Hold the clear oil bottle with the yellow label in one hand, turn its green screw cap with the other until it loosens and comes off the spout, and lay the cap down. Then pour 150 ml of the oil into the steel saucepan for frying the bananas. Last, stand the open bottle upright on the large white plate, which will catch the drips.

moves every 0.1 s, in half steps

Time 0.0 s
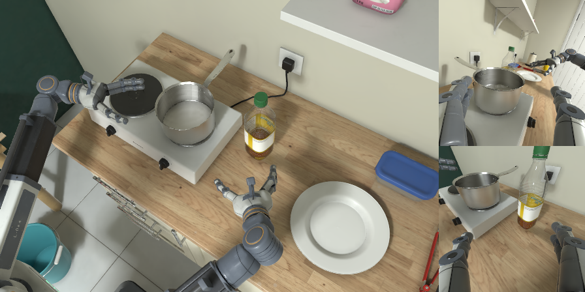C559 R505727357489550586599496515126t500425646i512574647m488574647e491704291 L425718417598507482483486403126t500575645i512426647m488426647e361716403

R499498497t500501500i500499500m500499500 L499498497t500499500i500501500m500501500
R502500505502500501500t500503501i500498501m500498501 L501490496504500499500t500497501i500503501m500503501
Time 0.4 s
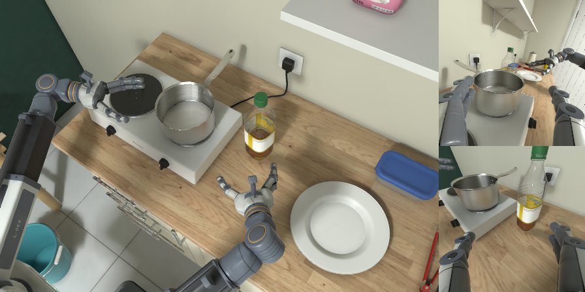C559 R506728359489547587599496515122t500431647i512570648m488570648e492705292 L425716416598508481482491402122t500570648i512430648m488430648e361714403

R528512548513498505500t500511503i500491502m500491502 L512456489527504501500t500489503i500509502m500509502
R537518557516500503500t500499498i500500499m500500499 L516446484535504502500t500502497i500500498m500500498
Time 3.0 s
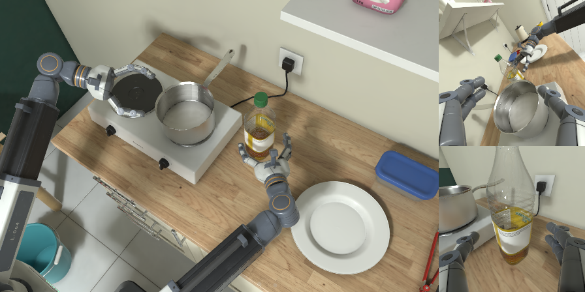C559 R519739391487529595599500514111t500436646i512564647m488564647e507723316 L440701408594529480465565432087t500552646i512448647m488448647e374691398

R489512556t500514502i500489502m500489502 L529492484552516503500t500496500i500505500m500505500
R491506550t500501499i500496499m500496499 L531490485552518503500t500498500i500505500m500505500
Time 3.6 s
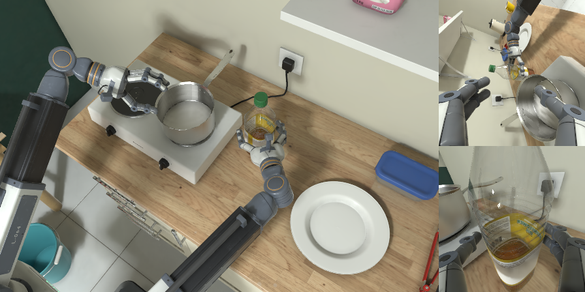C559 R517742403487529595599500514099t500441646i512557646m488557646e506725328 L449700404588543481454588488072t500546646i512456647m488456647e385682394

Rt500505500i500494500m500494500 L527490484552522503500t500494500i500505500m500505500
Rt500504500i500494500m500494500 L527490484552522503500t500498500i500505500m500505500
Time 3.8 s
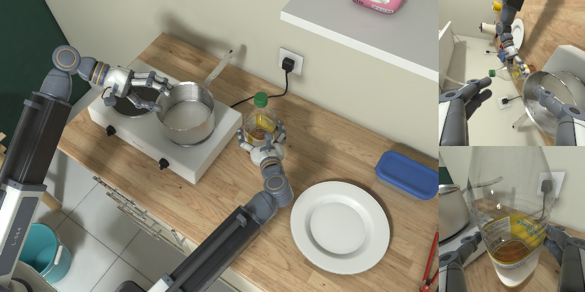C559 R517742403487529595599500513093t500444646i512553646m488553646e506725328 L452699403586548483453588509067t500544646i512459647m488459647e389679392

Rt500503500i500495500m500495500 L524490485550524502500t500496500i500505500m500505500
Rt500502500i500494500m500494500 L524490485550526502500t500495500i500503500m500503500
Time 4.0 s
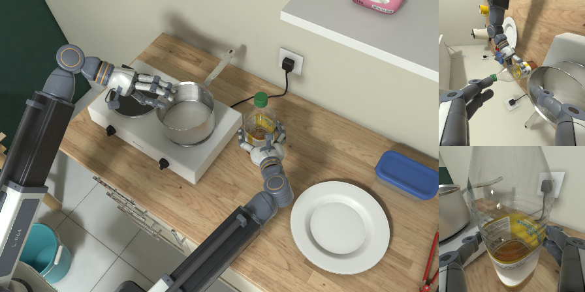C559 R517742403487529595599500513088t500445646i512550646m488551646e506725328 L455699401584552484454584529063t500542646i512462647m488462647e392677390

Rt500503500i500494500m500499500 L524488485549526504500
Rt500504500i500494500 L524488485549526504500t500494500i500505500m500505500
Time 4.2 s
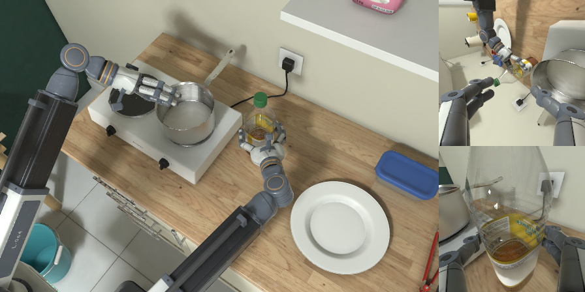C559 R517742403487529595599500513085t500447646i512547646m488550646e506725328 L458698400582556486456576548059t500539646i512463647m488463647e396674388

Rt500504500i500495500 L522488484549526504500t500499500i500501500m500501500
Rt500504500i500500501 L522488484549526504500
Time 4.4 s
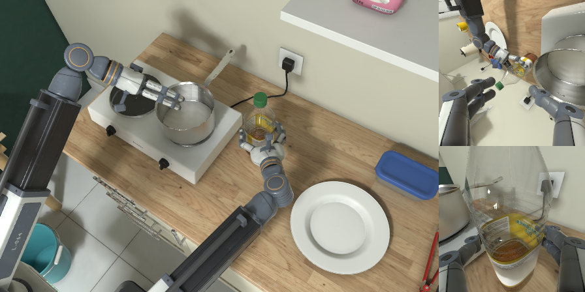C559 R517742403487529595599500513083t500448646i512546646m488550646e506725328 L460697399580559489461565566056t500537646i512465647m488465647e399672386

Rt500507500i500494500m500493500 L520488486545526505500t500501500i500498500
Rt500520499i500483499m500483500 L511492491528516503500
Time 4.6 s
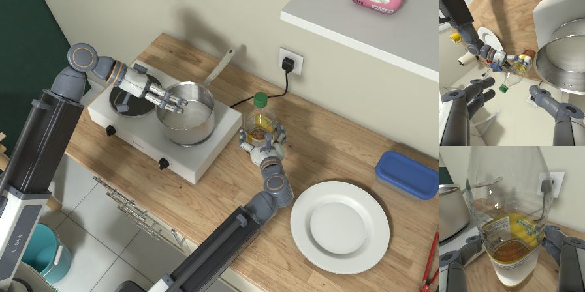C559 R517742403487529595599500513081t500450645i512546647m488549646e506725328 L463696397578562491467553578057t500538646i512464647m488464647e402669384

Rt500532496i500472496m500473498 Lm500499500
Rt500534494i500472495m500473497
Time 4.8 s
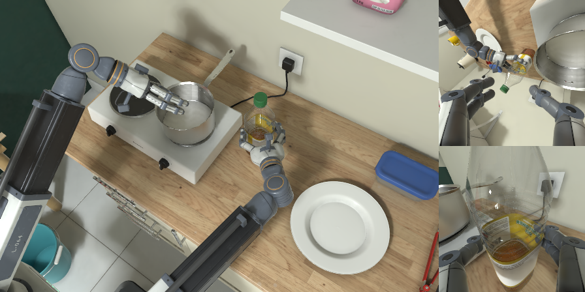C559 R517742403487529595599500513076t500452646i512544647m488547647e506725328 L463696397577563491467551579057t500538646i512463647m488464647e403669383

Rt500535493i500471495m500471496
R499494497 L499496497503502499500
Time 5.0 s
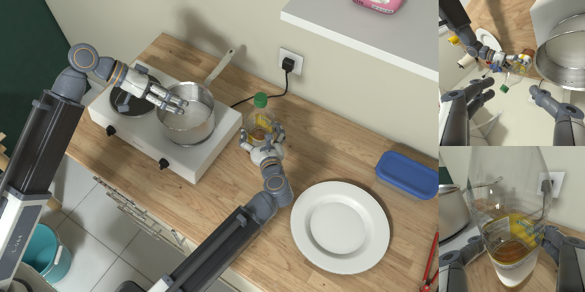C559 R517742403487530595599500513075t500453645i512543646m488547647e506725328 L463696397578563491467551579058t500538646i512463647m488463647e403669383

R497480497t500533494 L507492492518514502500
R495462496501500498500 L515488486537524504500
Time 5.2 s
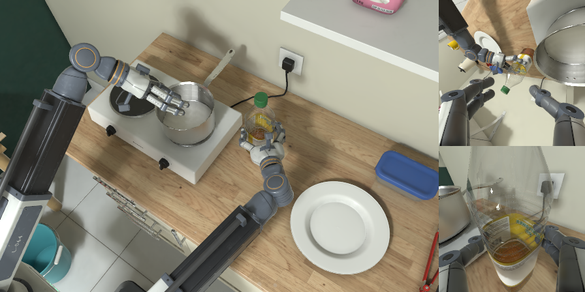C559 R517740403487530595599500513074t500454645i512543646m488547647e506724328 L464696397576564492472544586058t500538646i512463647m488463647e404668383

R492448491503500486500 L520486484547528506500
R487444487504500476500 L520486486549530506500
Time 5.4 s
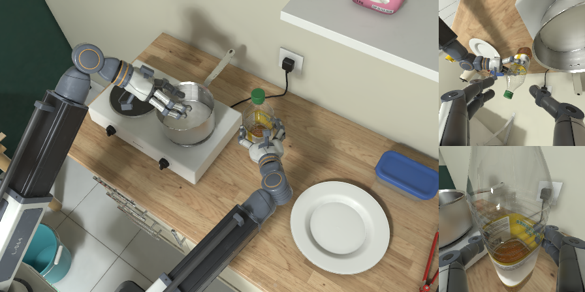C559 R516734402489529595599493513074t500454645i512543646m488547647e505720327 L466695395574567495481527594058t500538646i512463647m488463647e407666380

R484452484505500466500 L520484486546532507500
R482464483505500461500 L520484486546532507500
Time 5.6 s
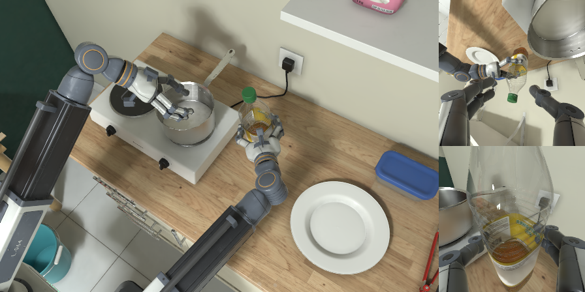C559 R514730401493529595597480513074t500454645i512543646m488547647e501716326 L469693394572569498493510599058t500538646i512463647m488463647e410663378

R484476484505500460500 L518484485546532507500
R484482484506500458500 L518482485544532507500
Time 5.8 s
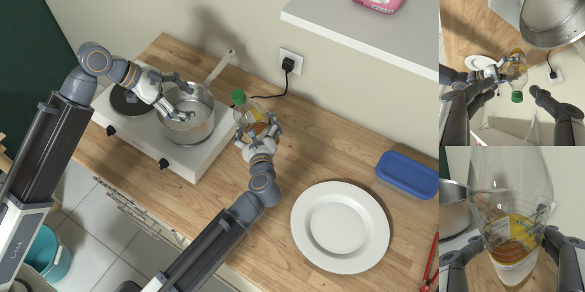C559 R513728399498528596593465512074t500454645i512543646m488547647e497715324 L471692393570571501505493600058t500538646i512463647m488463647e413661375

R484488484506500458500 L515482486542530508500
R484490484507500460500 L513484486539528509500
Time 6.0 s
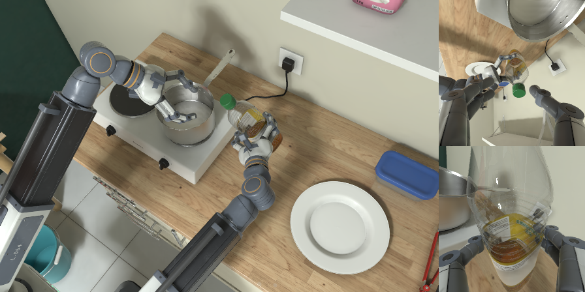C559 R512727398501526596588454512074t500454645i512543646m488547647e494715321 L472691392569572504514482597058t500538646i512463647m488463647e416658373

R487492487505500466500 L513486487533524507500
R489494488503500472500 L510486491526520505500
